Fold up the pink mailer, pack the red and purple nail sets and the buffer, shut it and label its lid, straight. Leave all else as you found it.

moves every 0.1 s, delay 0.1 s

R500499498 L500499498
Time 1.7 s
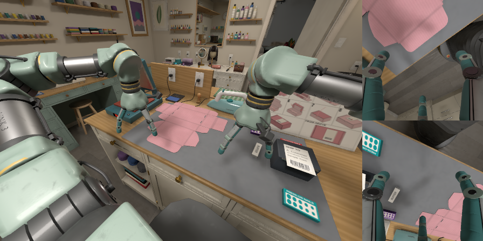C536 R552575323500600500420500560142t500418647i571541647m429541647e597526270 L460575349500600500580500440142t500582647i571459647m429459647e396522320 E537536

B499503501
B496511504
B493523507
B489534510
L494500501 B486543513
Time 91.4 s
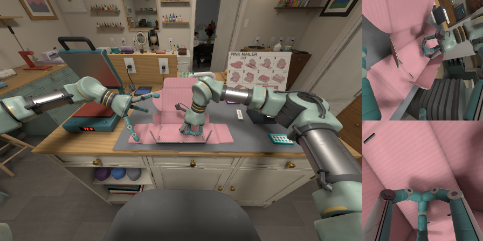C541 R511608352480598500585517550000t500491629i507502631m494503630e585550320 L469583353585553500553415500142t500609627i595445629m406445629e378548296 E501541

L530530501
L528525502
L527517501
L525509501
L522504500
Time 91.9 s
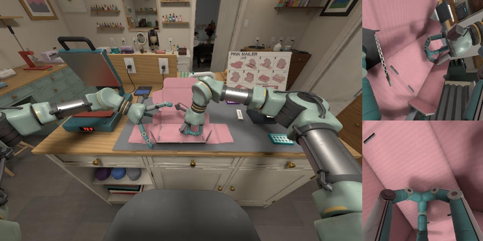C541 R511608352480598500585517550000t500491629i507502631m494503630e585550320 L481593354585553500553415500142t500609627i595445629m406445629e384553302 E501541

L515501500e508498508
hold
L504499500
hold
hold
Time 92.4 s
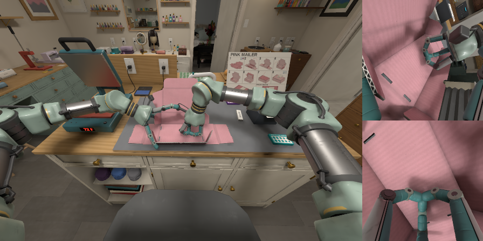C541 R511608352480598500585517550000t500491629i507502631m494503630e585551320 L486595354585553500553415500142t500609627i595445629m405444629e387553305 E501541

Lm498501499
hold
L504499499t500493505m500501500
L506498499501500500500t500497502i499501501m502501501
L507497499t500497502i494504505m506504505
Rt500499502 L506496499502500499500m505504505
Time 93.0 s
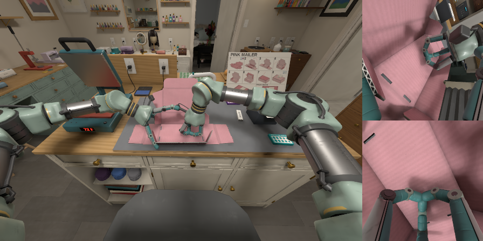C541 R511608352480598500585517550000t500491629i507502631m494503630e586551320 L486595354585553500553415500142t500605630i595444629m406445629e387553305 E501541

L505495499i495504505
L504495498
L503495498502500499500
L502494498
L501494499
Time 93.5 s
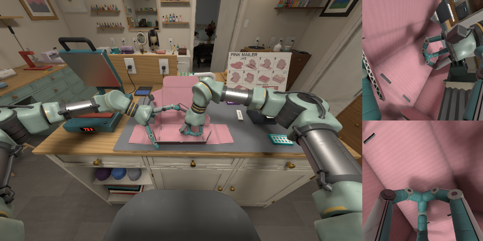C541 R511608352480598500585517550000t500491629i507502631m494503629e586551320 L486594353585553501553415498142t500604630i592444631m407445630e387553305 E501541

L501494499502500500500
L500494499
L500494499
L499494498501500500500
L499494498501500500500
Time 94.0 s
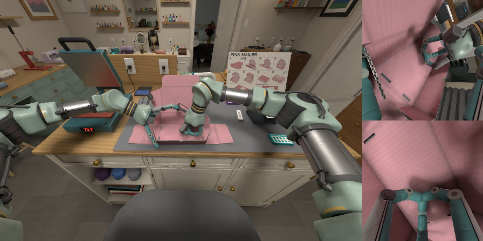C541 R511608352480598500585517550000t500491629i507502631m494503629e585551320 L485593353585553502553415497142t500604630i591446632m408446631e386553304 E501541

L499494498502500500500
L499496499t500497502i496504504m505504504
L499497499
Rt500500502 L499498499501500500500t500497502
L499498499502500500500i496503503m504502503
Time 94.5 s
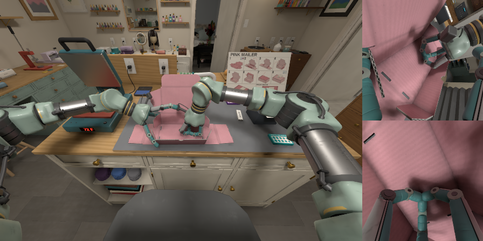C541 R511608352480598500585517550000t500491629i507502631m494503629e585551320 L484592353585553503553415495142t500602632i589448634m411448634e384552303 E501541

L498499499t500498501
Li496503502m503502502
Lt500499501m503502502
L500501500t500499501i497502502m503502502
Lt500496503i495503503m506503503
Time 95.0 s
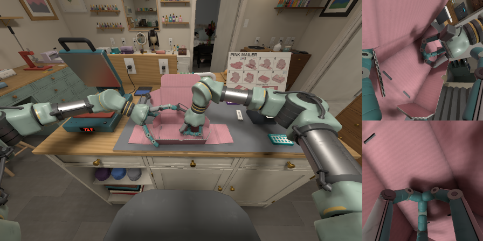C541 R511608352480598500585517550000t500491629i507503631m494503630e585551320 L484592353585552504553415494142t500600633i586450635m413450635e383552302 E501541

L501500500t500495503i493504504m507504504
Lt500493505i490505505m510505505
Lt500494504i490505505m510505505
Lt500495503i490505505m510505505
Lt500495503i490506506m511506506
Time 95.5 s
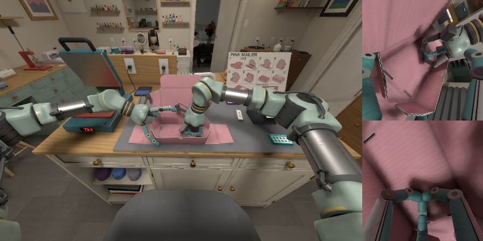C541 R511608352480598500585517550000t500491630i507503631m494503630e585551320 L483592353585553504553415494142t500592639i580454638m419454638e383552302 E501541

Lt500495503i489506506m511506506
Lt500494503i489507506m512507507
Lt500494503i488507506m514508507
Lt500488506i482510508m520511509
Lt500482508i475514510m525513510
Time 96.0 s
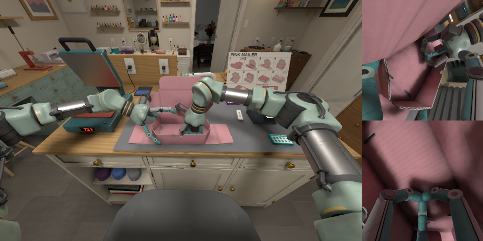C541 R511608352480598500585517550000t500491630i507503631m494503630e585551320 L483592353585553504553415494142t500584643i574458643m425458643e383552302 E501541

Lt500483506i475514509m526514509
Lt500488504i474514508m528514509
Lt500492502i473513507m529513508
Lt500494501i471513507m531513508
Lt500495501i470514507m532514508
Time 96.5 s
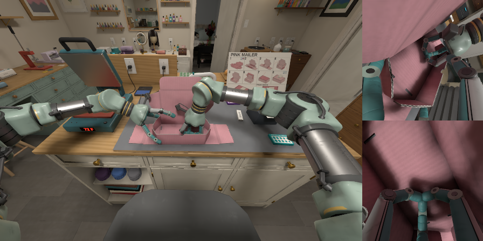C541 R511608352480598500585517550000t500492630i507503631m494503630e586551320 L483592353584553504554416494135t500563651i572462646m426462645e384552302 E501541

Lt500496500i469514507m533515508
Lt500496500i467515506m535515507
Lt500496500i466516506m536516507
Lt500497500i465516506m538516507
Lt500497500i463517506m539517507
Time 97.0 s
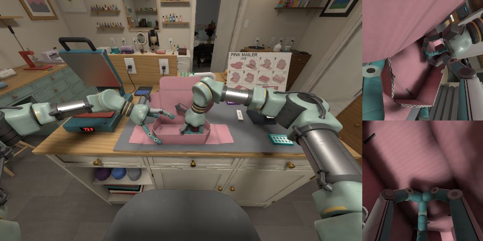C541 R511608352480598500585517550000t500492630i507503631m494503630e586551319 L483593353584554504554416494130t500556652i571464646m426463645e384552302 E501541

Lt500497500i462517506m540517507
Lt500500501i465515506m537515507
Lt500502500i467514506m535514507
Lt500505500i470512507m532512507
Lt500505499i471511506m531511507
Lt500505499i473510506m529510507
Lt500504499i474510506m528510507
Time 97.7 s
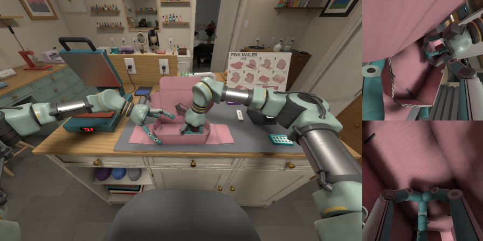C541 R512608352480598500585517550000t500492630i507503631m494503630e586551319 L483593353584553504554416494131t500559652i572464646m426463645e384552302 E501541

Lt500503500i475509507m527510507
Lt500503500
Lt500500501i473511506m529511507
Lt500494501i466515507m535515507
Lt500491501i464516507m537516507
Lt500488500i458520505m543520506
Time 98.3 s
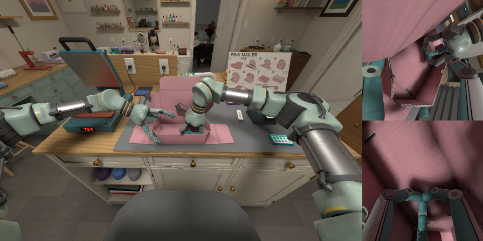C541 R512608352480598500585517550000t500492630i507503631m494503630e586551319 L483593353584553504554416494133t500561652i572463646m426463645e384552302 E501541

Lt500490500i456520505m545520506
Lt500494500i457519505m544519506
Rt500500502 Lt500501500i461516505m542517506
Lt500504500i463515506m540515507
Lt500508500i468512506m535513507
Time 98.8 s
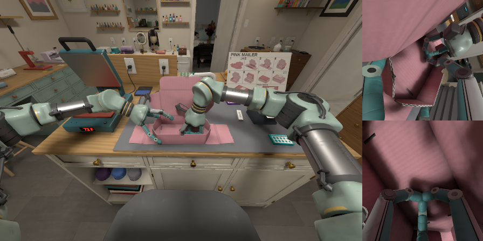C541 R512608352480598500585517550000t500492630i507503631m494503630e586551319 L482593353584554504554416494123t500549652i571466646m426465646e384552301 E501541

Lt500510499i472509506m530510507
Lt500522494i494499500m511498501
R502509499 Li492499500m512498501
R503503499 L505498498i490500501m513501502
R504495500 L501500499t500504499i487501503m516502503
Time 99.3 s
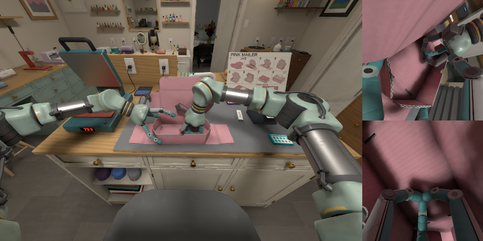C541 R511608352480598500585517550000t500492630i507503631m494504630e586551319 L483592353585553504553416494142t500571648i573461644m426460644e384552302 E501541

R506483500500501501500 L498502499i485503503m517504504
R510470500 L497502499i484503504m519504504
R516459499t500499500i500499499m500502500 Li482503504m520504505
R522455499500501500500t500494501i506503501m493505502 Li481502505m522503505
R531456499501504500500t500491501i509504501m491506502 Li479502505m523503505
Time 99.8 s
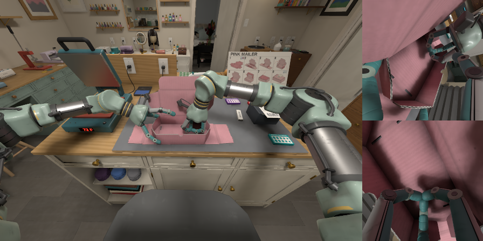C541 R513601352479598500585518549001t500491632i508503632m494506631e587546318 L482593352585553504553415494142t500575647i572462643m427462643e382553300 E501541

R536461499502509500500t500493501i507504501 Li478502506m525503506
R537471498503514501500t500494500i506504500m493503500 Li476502506m526503506
R534481498504518501500t500495500i505504500m494501500 Li474502506m528503506
R531488498505521501500 Li473503506m529503506
R529493498505522501500t500496500i504504500m496501500 Li471503506m530503506
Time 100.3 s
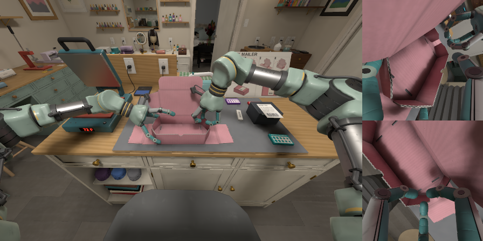C541 R527587352479598506591517538023t500481632i517508632m484512633e599538312 L482593352585553504553415494142t500575647i573462644m428463644e382553300 E501541

R528495498505522501500t500497500 Li470503506m532503506
R526499498505521501500t500495500i504503500m496502500 Li468503506m533503506
R519508499504519501500t500494500i505503500m495502500 Li467503506m535503505
R510518500503515501500t500496500i504502500 Li465503506m536503505
R502523500502510500500t500496500i504503500m496502500 Li464503506m538503505
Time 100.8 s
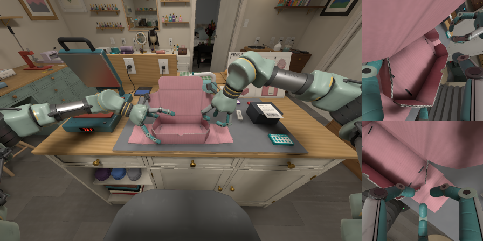C541 R537586352481596519598517511036t500474632i523513633m478514633e609539305 L482592352585553504553415494142t500575647i572462644m428463645e382553301 E501541

R497522500i502502500m497501500 Li462503505m539503505
R497514500 Li461503505m540503504
Li460503505m542503504
Li458503504m543503504
R500500499 Li457503504m544503504
